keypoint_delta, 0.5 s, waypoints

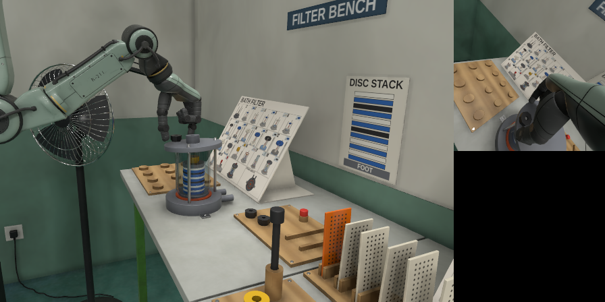R -128 168 930, 0 100 0, 71 0 71, 44, tips 18 11 149, 19 96 149, 8 53 89, -14 49 80. Base. Camera 353, 0 23 97, 100 -1 0

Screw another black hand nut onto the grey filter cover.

R498500500503500504497500497t501505500i500500500m500500499r500500500 B500500500
